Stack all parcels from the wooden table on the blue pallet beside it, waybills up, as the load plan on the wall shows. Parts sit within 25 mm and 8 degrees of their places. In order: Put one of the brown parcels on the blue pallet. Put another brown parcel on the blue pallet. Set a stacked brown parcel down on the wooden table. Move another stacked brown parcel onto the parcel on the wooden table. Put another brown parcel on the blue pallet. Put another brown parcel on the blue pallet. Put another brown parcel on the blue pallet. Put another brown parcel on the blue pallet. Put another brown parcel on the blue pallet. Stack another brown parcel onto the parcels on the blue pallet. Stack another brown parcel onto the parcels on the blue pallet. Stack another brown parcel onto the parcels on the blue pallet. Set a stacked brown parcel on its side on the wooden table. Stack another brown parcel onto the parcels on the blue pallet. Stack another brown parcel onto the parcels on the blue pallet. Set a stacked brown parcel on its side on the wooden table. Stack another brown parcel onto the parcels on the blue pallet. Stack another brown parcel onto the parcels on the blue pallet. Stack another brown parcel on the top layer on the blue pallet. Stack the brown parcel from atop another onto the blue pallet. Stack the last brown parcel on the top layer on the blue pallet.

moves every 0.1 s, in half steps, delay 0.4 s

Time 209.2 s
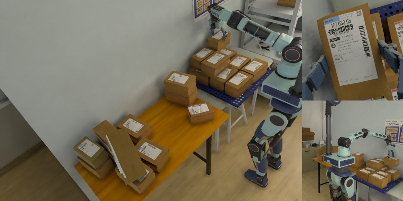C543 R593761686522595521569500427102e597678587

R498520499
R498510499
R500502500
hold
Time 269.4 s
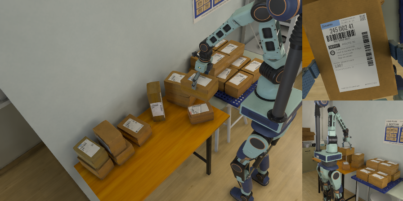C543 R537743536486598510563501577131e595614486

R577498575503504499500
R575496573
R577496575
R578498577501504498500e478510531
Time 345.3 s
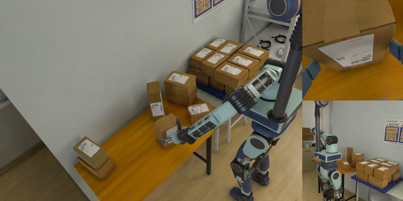C543 R483796479466570562588499548138e563679424

R490518517
R491518516
R494518515
R496514511
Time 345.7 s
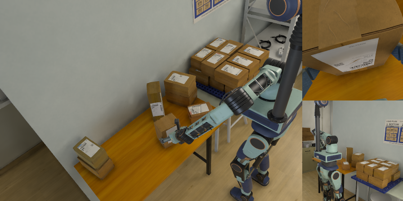C543 R481800482466571562588499548138e560682425

R497506505
hold
R500500500500500500492
R500500500
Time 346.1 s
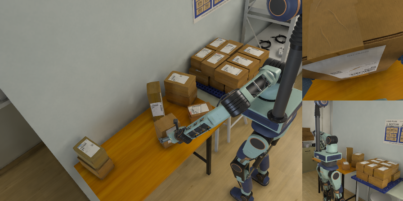C543 R479804486466571562588499548138e557686427

hold
hold
hold
R498500499500500500494
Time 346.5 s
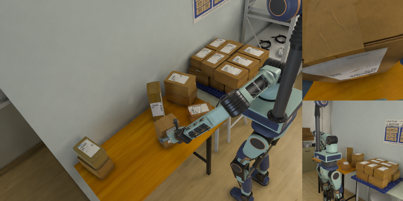C543 R479804486466571562588499548135e557687427

hold
hold
R500482500
R500462500
R499434502
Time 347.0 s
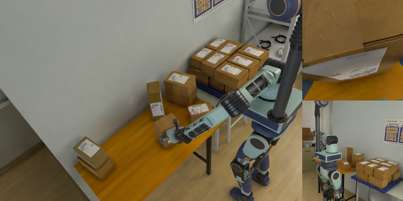C543 R479804486466571562588499548134e557687427

R502410501
R500396500
R502392501
R502390501
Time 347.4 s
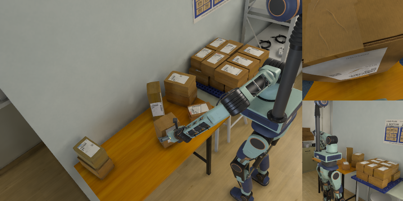C543 R479801486466571562588500548134e557684427

R502390501
R506392506499502502500
R511396513496504502500e532418541
R524402527492506502500
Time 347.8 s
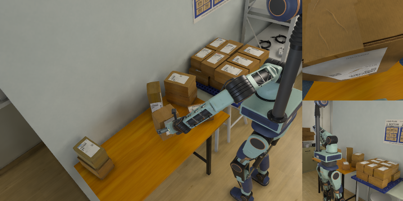C543 R479780486466571562588500548134e562666430

R536412542490510501500
R548428557485512503500
R558446568479514504500
R566470575475516504500
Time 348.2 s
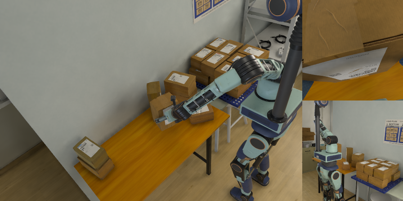C543 R480757487466572561588501547134e569648437

R570484579475518504500
R570492579475520504500
R569496577473520503500
R570500579473520503500
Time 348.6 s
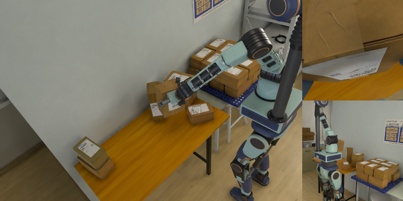C543 R490741499469579553591509540134e579630452

R568500578472518505500
R570498579470520504500
R570496579472520505500
R568500578473518503500
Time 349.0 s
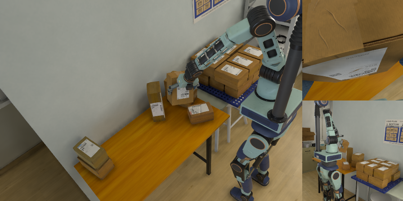C543 R506740516473588539595519523134e587618472

R566500577473518503500
R567498580472520505500
R565498579472520505500
R568500578472520505500
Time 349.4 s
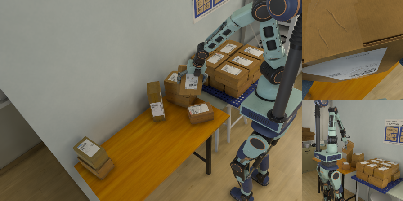C543 R521740533474594521597525504134e596614490

R566500577473518503500
R568500578473518503500
R568500578473520503500
R570500579472520505500
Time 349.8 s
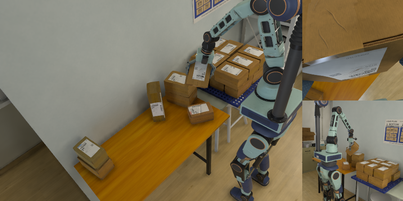C543 R536741550472596502595528484134e599614501

R570498579472518505500
R570498579473518503500e485546586
R570500579473520503500
R568502578475520504500
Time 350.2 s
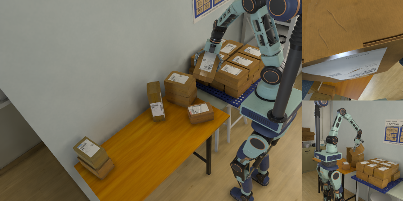C543 R550741568468594484590524464134e594618516

R570500579475518504500
R570502579475518504500
R566504577475518504500
R566510575477516503500
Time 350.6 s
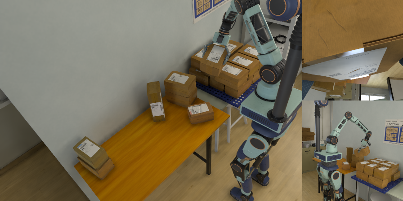C543 R565742585462587468583517447134e592629536

R560516569482514503500
R541522549486510504500
R524524527492506502500
R507516511
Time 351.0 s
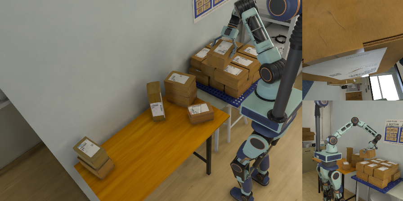C543 R581743603454577456575506434134e599646558

hold
hold
hold
R502512501
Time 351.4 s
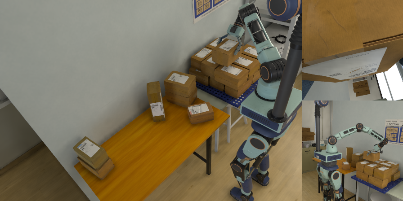C543 R591748614449570450569500428134e608662570

R502528501
R500532500500502500500
R500528500
R501524498
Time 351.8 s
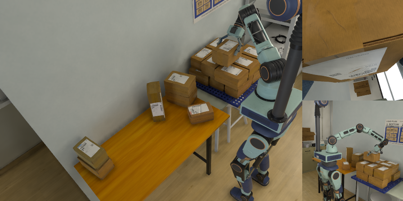C543 R590749614449571451569500428134e608663570

R500518500
R502508501
R502506501
hold
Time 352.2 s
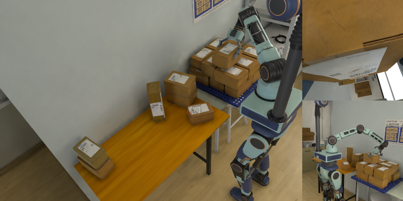C543 R591756614449571451569500427134e609666572

hold
R502498501500500500500
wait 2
R500498500
R500496500
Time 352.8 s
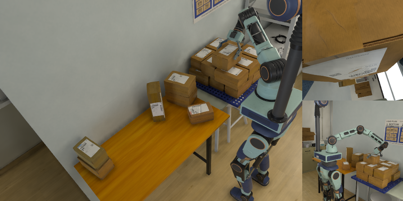C543 R591758614449571451569499427134e609667572

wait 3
R500500500500500500510
hold
R503498499
R501484498
R500466500
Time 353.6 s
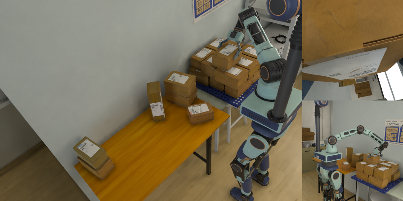C543 R591758614449571451568499427134e609667572

R498446499
R498436496503498499500
R487428486505498499500
R472432472509496496500
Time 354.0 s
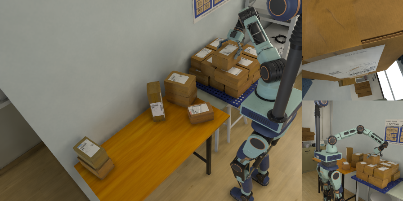C543 R591756614449571451568499427138e609666572

R447456451516492493500
R428484433521490491500
R423502426525490489500
R421508425528488488500e448426401
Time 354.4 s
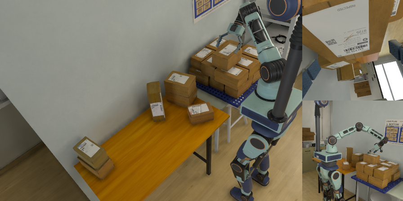C543 R589742613449572453569501427138e608657567

R423510426528488488500e457438402
R420512426528488488500
R421514425528488488500
R421514425528488488500
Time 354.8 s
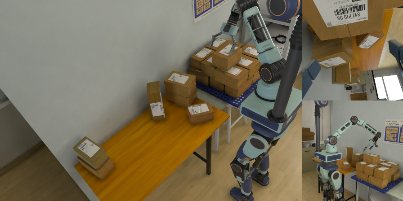C543 R573738598458583464574508434138e594634544

R422512427528488488500
R422512427530488487500
R421512425530488487500
R419512424530488487500
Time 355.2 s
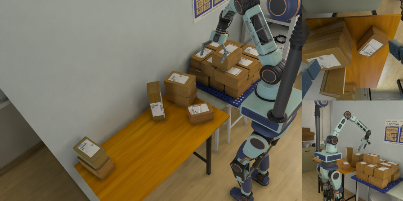C543 R558740583467592477580514442138e590625528

R420512426532488488500
R422512427529488489500
R422512427529486489500
R418514425530486487500e444524405
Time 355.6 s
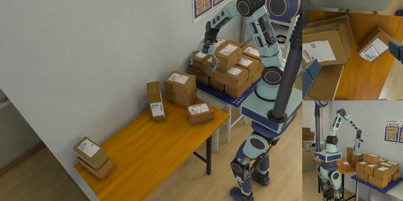C543 R541743567477597496586518453138e589619510

R419514424530488487500
R419514421532488488500
R421512425531488490500
R422512427529488489500
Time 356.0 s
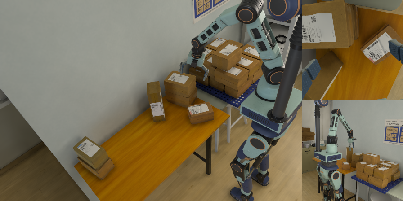C543 R523746551486597517592519467138e582619495

R419512424529488489500
R420514422529488489500
R423512426529488489500
R420514426529488489500
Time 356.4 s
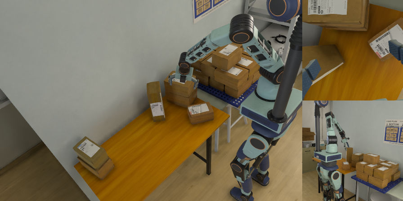C543 R506749535492592538596517480138e569629471

R420514426528488491500
R422512427527488490500
R424512428526488492500
R428512436523490492500
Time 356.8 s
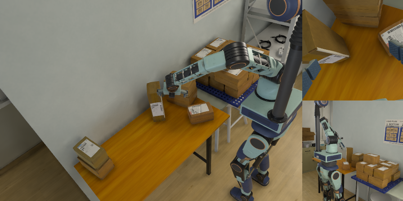C543 R488751518496582557599511491138e560647450

R446508450517492494500
R465506468511494497500
R483502486
hold
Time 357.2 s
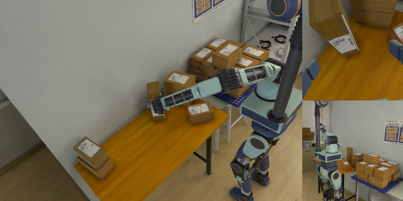C543 R471754502497568573600504501138e552669440

hold
hold
R498512515500500500467
R500526532
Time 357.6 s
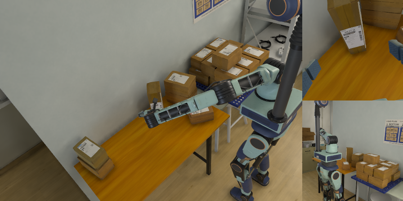C543 R462755494496561579600500505138e547682441

R500542553
R498552568
R498560575
R498558575
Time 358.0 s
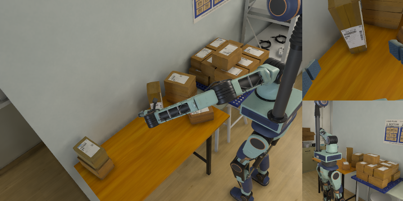C543 R462756495496562579600500505138e547682441

R498550564500500500500
R498540552
R497536545
R498534543
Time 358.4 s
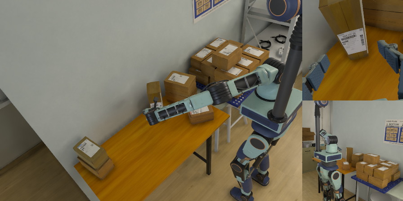C543 R462767509496561579600500505105e544687445

R499528538
R497526533
R497524529
R497522529
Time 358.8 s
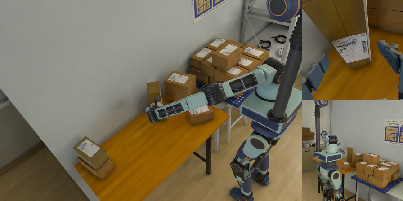C543 R462777521497561579600500505105e540693451

R500520528
R499518525
R497510512
R500504504
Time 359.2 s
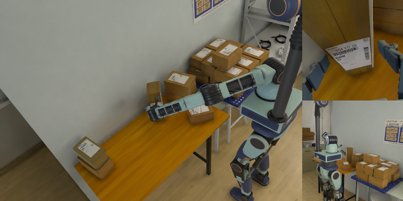C543 R461783529496561579600500505105e538697455

hold
R500500500500500500478
hold
hold
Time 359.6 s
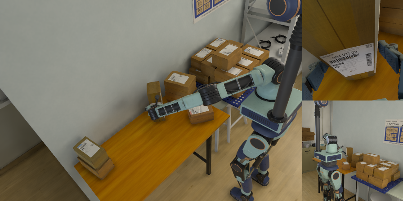C543 R461787534496561579600500505105e536699458

hold
hold
hold
R500500500500500500495
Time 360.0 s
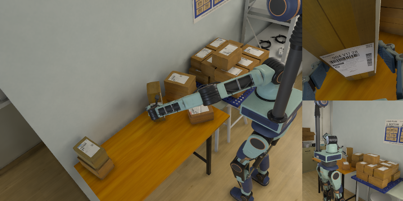C543 R461787534496561579600500505091e536699458

hold
hold
hold
hold
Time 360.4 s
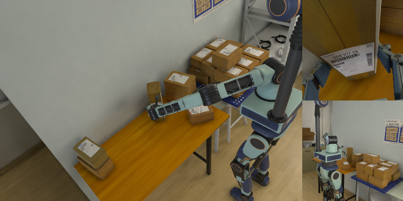C543 R461787534496561579600500505087e536699458

R500484500
R500462500
R500432500
R500414500
R500400500
R503392499
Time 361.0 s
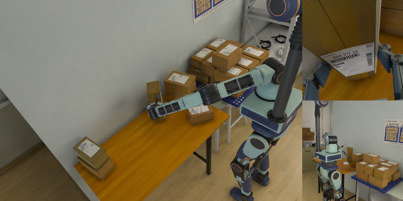C543 R461785534496562579600500505086e536698458

R503388499
R502388501
R502392501
R505392503500502500500
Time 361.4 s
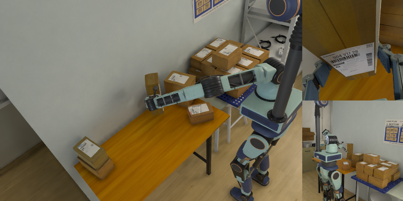C543 R461766534496562578600500505086e539686456

R519398506496504502500
R535402515494504503500
R554414522490506506500
R572428527484510507500
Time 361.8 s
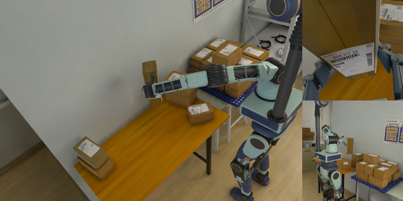C543 R461742534496562578600500505086e543670456

R586450531480512507500
R595470536477512508500
R596488537476512509500
R599496536476512509500e565432540
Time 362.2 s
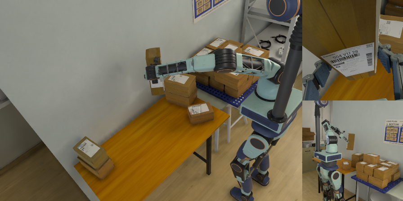C543 R470722538496568574600504502086e551653458

R599500536474512508500e565438544
R601500537473514510500
R600500539473514510500
R602502540472514509500
